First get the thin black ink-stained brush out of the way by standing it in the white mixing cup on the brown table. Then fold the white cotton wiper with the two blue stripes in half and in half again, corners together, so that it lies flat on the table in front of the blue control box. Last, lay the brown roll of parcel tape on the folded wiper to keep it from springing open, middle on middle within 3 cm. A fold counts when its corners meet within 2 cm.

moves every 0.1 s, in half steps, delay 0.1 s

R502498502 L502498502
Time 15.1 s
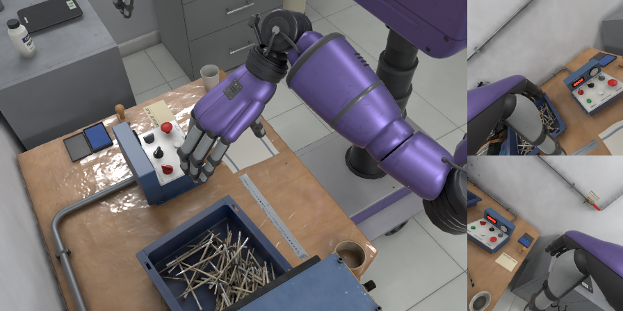C552 R421695559500600501414500450168t526482716i537682718m507683719r478684713l451681680e464677685 L477713422500600500586500551168t526519716i537318718m507317719r478316713l451319680e594674361

R502498502 L502498502
hold
Re495504485 Le497504505
hold
R502498502e497496488 L502498502e499498504
Re498494490 L503504503e499498504
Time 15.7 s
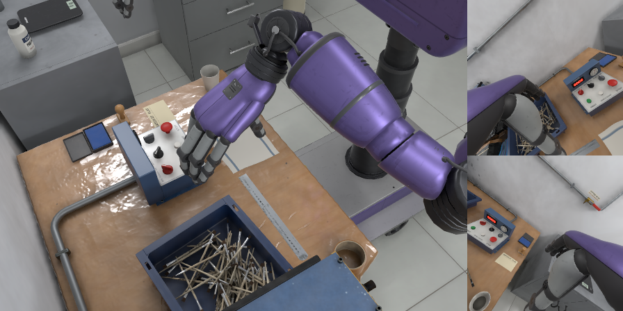C552 R420695559500600501414500449168t526482716i537682718m507683719r478684713l451681680e464676685 L477713422500600500586500551168t526519716i537318718m507317719r478316713l451319680e595673361

Re500492492 Le501494506
Re500492490 Le501496506
Re500488492 Le503492505
Re501488494 Le503492505
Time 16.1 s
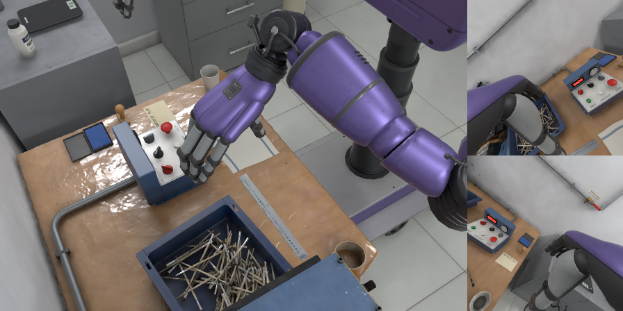C552 R421695559500600501414500449168t526482716i537682718m507683719r478684713l451681680e466672687 L477713422500600500586500551168t526519716i537318718m507317719r478316713l451319680e596670361

Re501486494 Le503490505
Re501484494 Le503488505
R502498502e503484493 Le504490507
Re503480493 Le506486507
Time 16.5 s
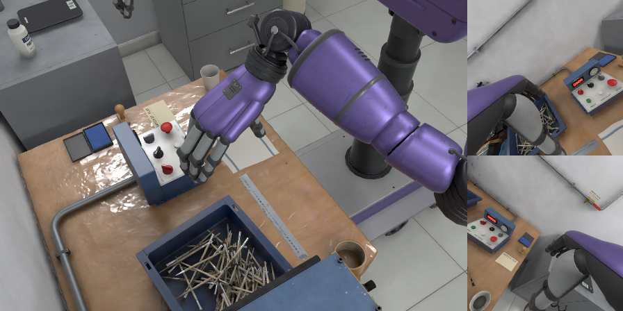C552 R421696559500600501414501449168t526482716i537682718m507683719r478684713l451681680e468667689 L477713422501600500586500550168t526519716i537318718m507317719r478316713l451319680e598667362

Re503478493 Le506484507
Re503478493 Le504484507
Re503480493 Le504484507
Re502480491 Le504484507
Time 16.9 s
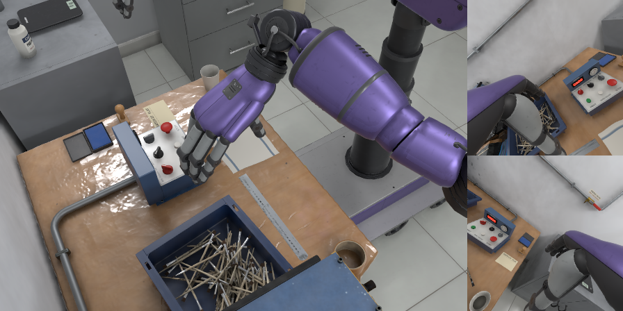C552 R420696559500600501414501449168t526482716i537682718m507683719r478684713l451681680e471660692 L477713422501600500586500550168t526519716i537318718m507317719r478316713l451319680e600662362

Re500478490 Le504484507
Re500480490 Le502484508
Re499482488 Le502486508
Re499484488 Le502484508
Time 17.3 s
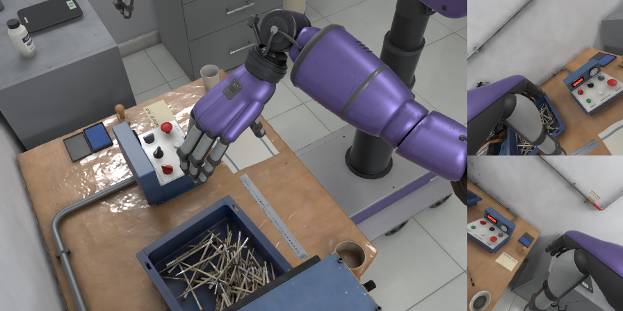C552 R420696559500600501414501449168t526482716i537682718m507683719r478684713l451681680e473653694 L477714422501600500586500550168t526519716i537318718m507317719r478316713l451319680e602657363

Re499484488 Le500484508
Re497484486 Le500484510
Re497482486 Le500484510
Re497482486 L502496502e500482510
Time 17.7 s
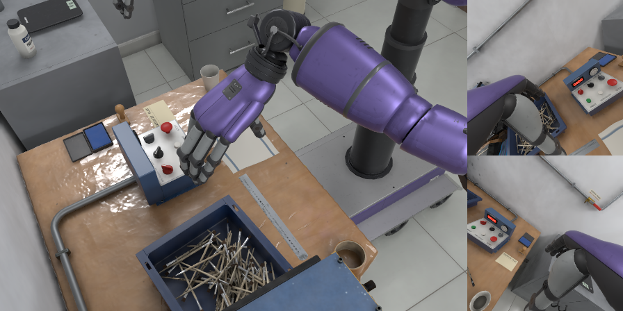C552 R421696559500600501414501449168t526482716i537682718m507683719r478684713l451681680e475647695 L477714422501600500586499551168t526519716i537318718m507317719r478316713l451319680e603652364

Re496482484 Le500482510
Re496482484 Le498482511
R502496502e496484484 Le498482511
Re496488482 Le496484511
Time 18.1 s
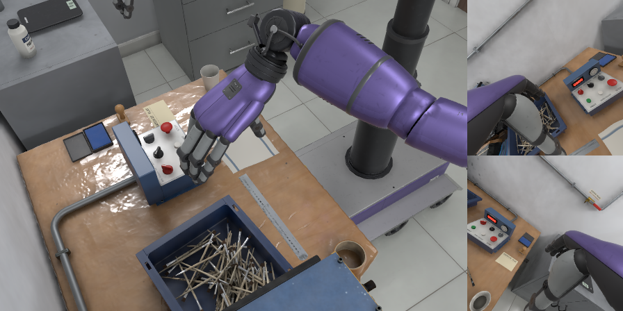C552 R421696559500600501414501449168t526482716i537682718m507683719r478684713l451681680e477640696 L477713422501600500586500550168t526519716i537318718m507317719r478316713l451319680e605647364

Re494494481 Le496488509
Re492498481 Le496492509
Re492500481 Le494494510
R502494502 L502496502
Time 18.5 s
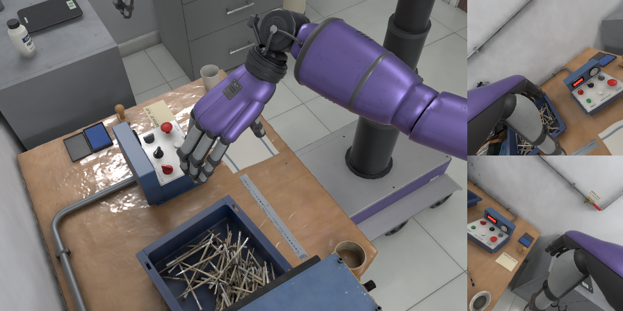C552 R421696559500600501414501449168t526482716i537682718m507683719r478684713l451681680e478635697 L477714422501600500586500551168t526519716i537318718m507317719r478316713l451319680e606643365

Re489504480 Le492496508
L502496502
Re489508478 Le492498508
hold
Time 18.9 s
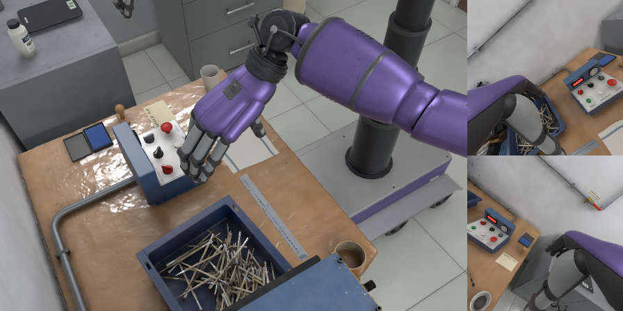C552 R421695558500600501414500450168t526482716i537682718m507683719r478684713l451681680e478633698 L477713422500600500586500551168t526519716i537318718m507317719r478316713l451319680e606641365

hold
hold
hold
Ri498500500m500485500r500496501
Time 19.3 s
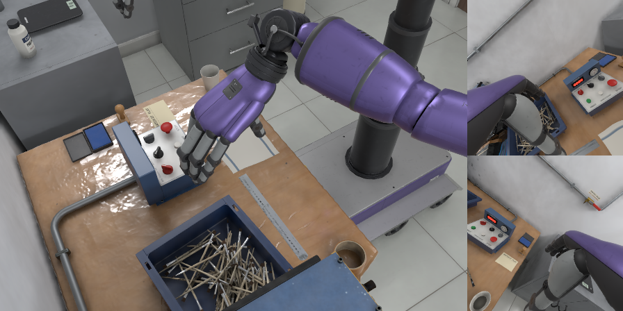C552 R421695559500600501414500449168t526481716i537682718m507683719r478684713l451681680e478632698 L477713422500600500586500551168t526519716i537318718m507317719r478316713l451319680e607641366

Ri494500500m500447489r500457500l501482508
Ri492500499m502409453r502405470l507431507
Ri492500499m503417427r504401425l512394470
Ri496501500m500454428r504440408l510414423
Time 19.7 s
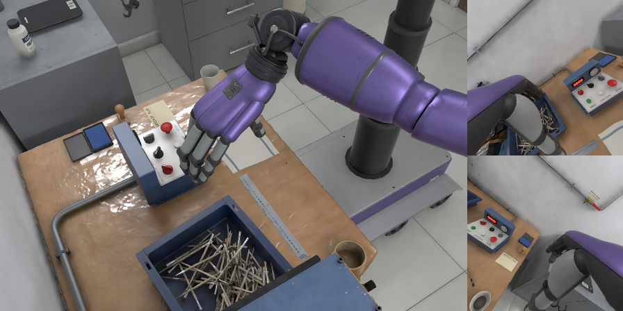C552 R421695559500600501414501450144t526482716i531682718m509622703r479630709l453652690e478632697 L477713422500600500586500551168t526519716i537318718m507317719r478316713l451319680e607641366

Ri496501499m501487466r502483439l505462426
Ri499500500m502498485r501499477l500498462
Rm501499494l500502487
R502500500t500505502i500494501r500500498l501501493 L504500501t500495501i500505501m500505500r500505500l500503502
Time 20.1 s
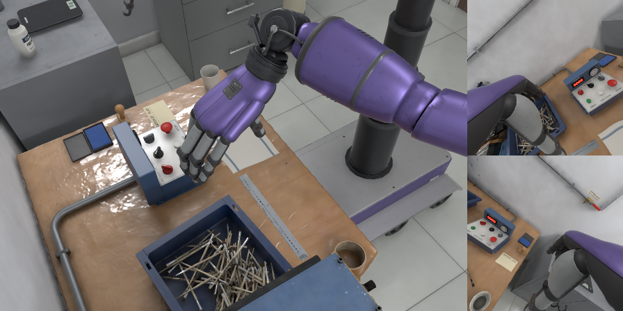C552 R421695559500600501414500450120t526481716i527678719m510577636r482570618l462567611e478632697 L477713422500600500586500551168t526519716i537318718m507317719r478316713l451319680e607641366

R507508494500502500500t500512502i500488502 L514504497500504500500t500489501i500512501m500512500r500512500l500509505
R515518484500504500500i500487501 L526510488500508500500t500488501i500514501m500512500r500512500
R526534470500508500500t500511500 L544520478500512500500t499487500i500511500m500512500r500512500l500508504
R535550457500510502500 L560530468500518502500t499488500i500511500m500512500r500512500l501509504
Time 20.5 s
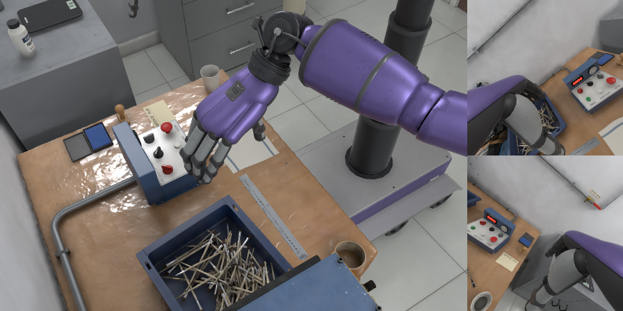C552 R422697557501600500413501451104t526490718i527665722m511576630r482570616l463568605e478634696 L479714421500600499588500548153t527508718i537330720m507328719r478327713l451327684e610641364

R545564447500512502500i500494498 L573540461502522502500t500488500i500511500m500512500r500512500l501509504e590500463
R550570438500514502500t500505498i500490499 L584544454502524500500t500488500i500511500m500512500r500512500l501509504e600492463
R551576435500514502500t500511500i500489500 L588544452502526500500t500496500i500501500m500501500r500505500e604490469
R551576435500514502500t500512500i500486500 L588546452504526499500t500484500i500506500m500504500r500505500l500506502e603488473
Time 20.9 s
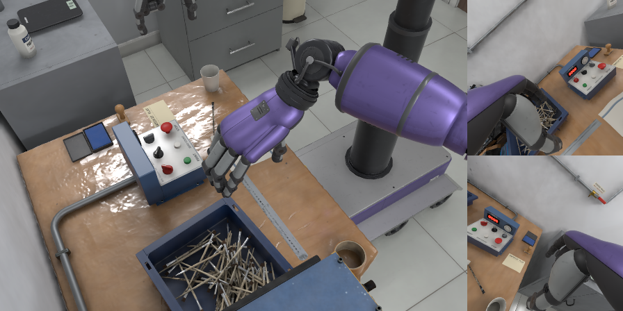C552 R430710546500600500409500460092t526499718i527658719m511576630r482570616l463568605e475647684 L494722413500600499594501533123t526492718i537344720m507343719r478342713l452338689e630641356

R553576435500514500500t500512500i500486500 L588546452504524499500t500498500i500500499m500501500r500503500e596486479
R551574435500514500500t500511500i500488500 L589546451502524500500t501486500i500508500m500506500r500503500l500503501e591482484
R549574436502514502500t500511500i500488500 L587546450502524500500t500505500i500501500
R551576437500514502500t500511500i500488498 L586544452502524498500t500504500
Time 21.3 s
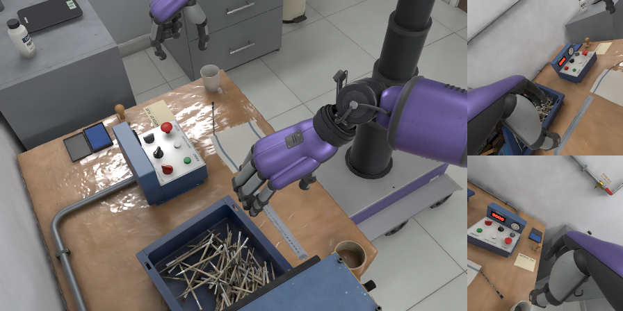C552 R440727532500600500404500471068t526514718i527642719m511576630r482570616l463568605e474663667 L512733403499600499599501512110t526483718i537348719m507346719r478347713l452343691e655636350

R551576435500514502500t500510500i500488492e515566402 L577540458502520498500
R550576438500514502500t500510500i501489484e517560404 L562532466502516498500
R549574436500514502500t500510498i502489482e524560404 L543522474502512498500
R548576438498514500500t500510492i502490488e531558409 L529516483502506498500
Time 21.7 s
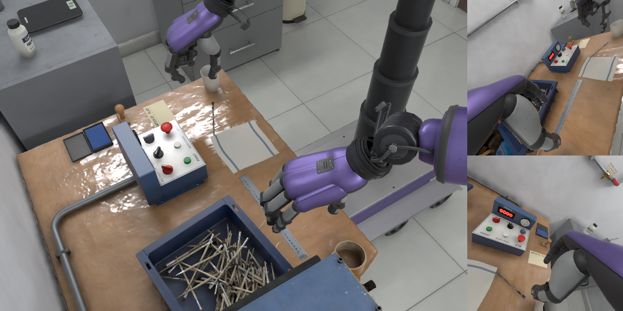C552 R450744519500600501402500482047t526528718i527624710m511576630r482570616l463568605e478678648 L528741394499600499600501495111t526487718i537349720m507349719r478348713l452344691e673631349

R543574445498512500500t501510485i502490495e531550419 L515506493
R537570457498510500500t501509483i501491499e530542434
R526560470498506502500t501512486i500494500e526530451
R518550482498504502500t501510493i500495500e520520469
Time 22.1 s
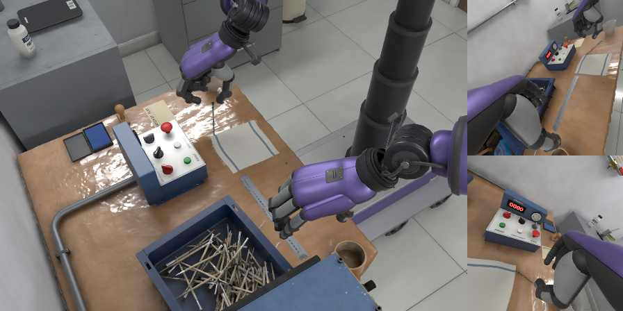C552 R459760506501600501400501492026t528542703i530612698m511576630r482570616l463568605e485689632 L531743391499600500600501492112t526487718i537349719m507349719r478348713l452344691e676629349

R508534492t501508497i500495500
R504520499t501505499
R500508502t500504500
Rt500504500
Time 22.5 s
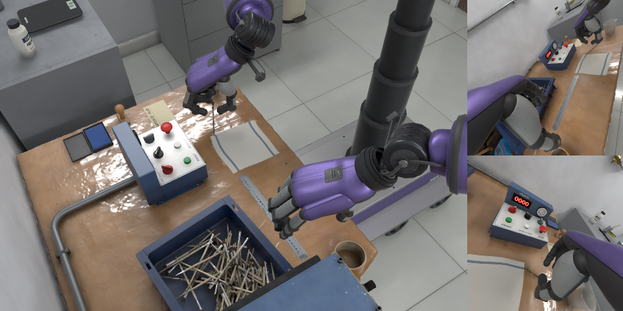C552 R461768504500600501400500494013t529552696i530607699m511575630r482570616l463568605e488692629 L531743391500600500600500492112t526487718i537349719m507349719r478348713l452344691e676629349

Ri500498499
Rt501506498i501494497m500501498r500501497l500501497
Rt501503500i501499499m499501500r500501500l500501500
Rt501504499i502495498m499501499r500500499l501500499
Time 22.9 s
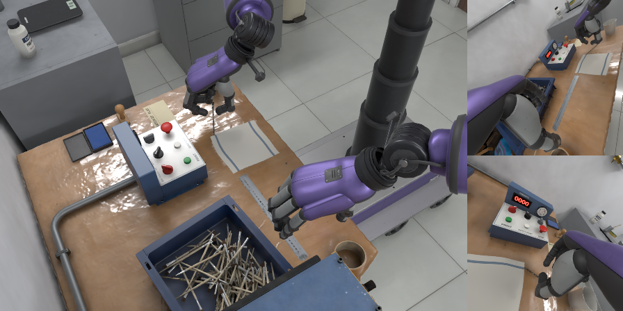C552 R460769504500600500400500494008t529557695i531605698m511576629r482570615l463568604e488692629 L531743391500600500600500492112t526487718i537349719m507349719r478348713l452344691e675629349

R504498501t501508498i502491497m499500495r500501495l501501496 L505498503
R504496501t500501500i500499500m500500501r500499500l501500500
Rt499497501i499505502m500500503r500500503 L505498503
Rt499495502r500500504
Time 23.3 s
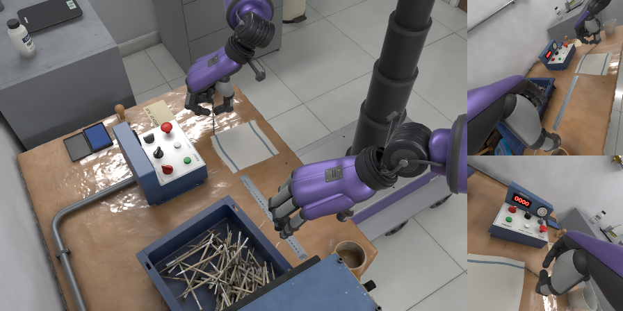C552 R461768504500600500400500494000t530564694i533598695m510576625r483571612l463569601e488692629 L532743391500600500600500492112t526487718i537349719m507349719r478348713l452344691e676629349

hold
hold
R502502502
R502508502
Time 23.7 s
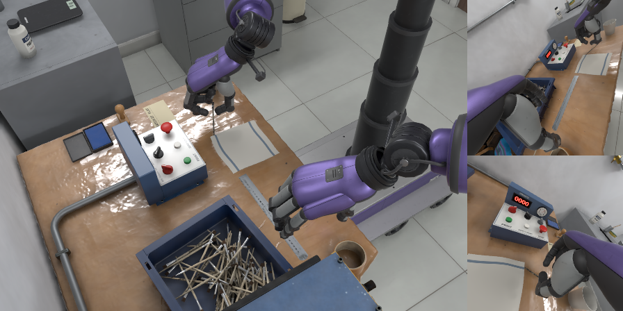C552 R461768504500600500400500494006t529559696i532605698m510576630r483571615l463569604e488692629 L532743391500600500600500492112t526487718i537349719m507349719r478348713l452344691e676629349

R502516502
R500522500
R500528500
R500530502
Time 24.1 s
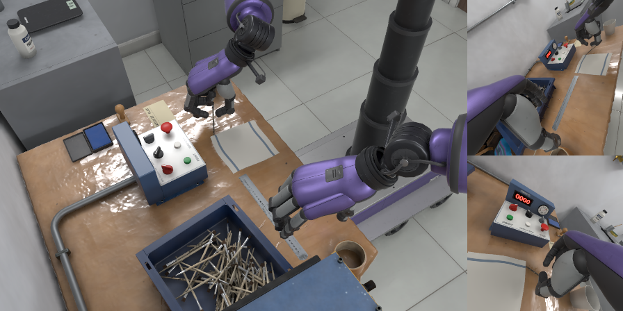C552 R461772504500600501400500493006t529559696i532605698m510576630r483571615l463569604e489693629 L532743392500600500600500492112t526487718i537349719m507349719r478348713l452344691e676629349

R500526502498500500500
R500520502
R502512502
R502506502e495496489
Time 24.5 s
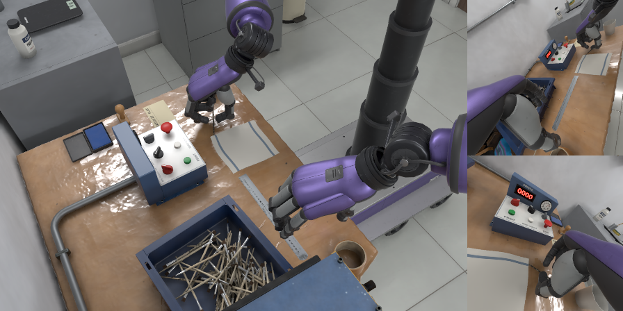C552 R460778504500600500400500493006t529559696i532605698m510576630r483571615l463569604e491695629 L532743392500600500600500492112t526487718i537349719m507349719r478348713l452344691e676629349

R502502502
hold
hold
hold
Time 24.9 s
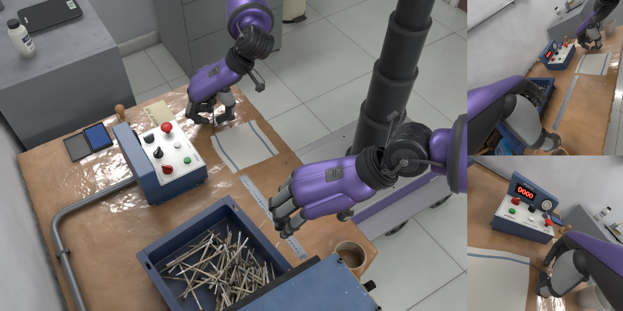C552 R461779504500600500400500493006t529559696i532605698m510576630r483571615l463569604e491694630 L532743391500600500600500492112t526487718i537349719m507349719r478348713l452344691e676629349

hold
R500500502
R500502502
R502504502
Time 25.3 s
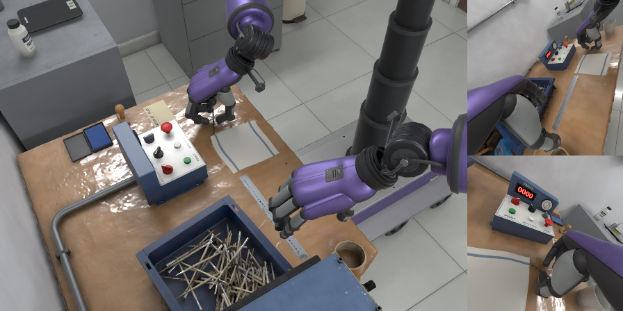C552 R460779504500600500400500493006t529559696i532605698m510576630r483571615l463569604e491694630 L532743392500600500600500492112t526487718i537349719m507349719r478348713l452344691e676629349

R502504500
R502502500
R502502502
hold
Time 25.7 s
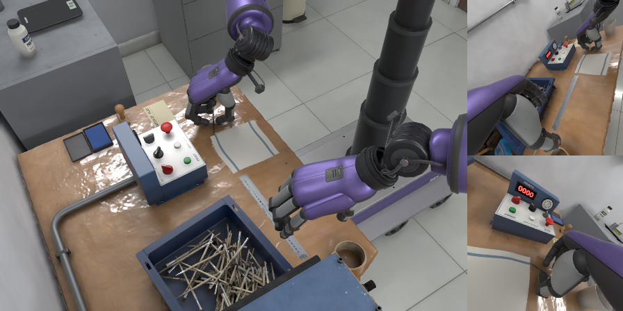C552 R460780504500600500400500493006t529559696i532605698m510576630r483571615l463569604e491695629 L532743391500600500600500492112t526487718i537349719m507349719r478348713l452344691e676629349

hold
hold
Rm499500500
R502500502
